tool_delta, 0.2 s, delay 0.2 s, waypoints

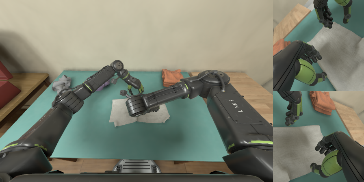R 64 477 277, 1 100 5, 71 -4 70, 35, tips 15 22 124, 21 72 125, 4 72 125, -13 73 122, -28 75 109. L -8 485 406, 4 100 -6, -97 5 22, 35, tips 15 -22 125, 21 -72 125, 4 -72 125, -13 -72 121, -28 -74 109. Base. Head 0 48. Camera 1370, 0 74 67, 100 0 0

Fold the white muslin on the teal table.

R514477511500500525500t500500500i500500500m500500500l500500500 L493485510499501506501t500500500i500500500m500500500r500500500l500500500 B500500500 E501500
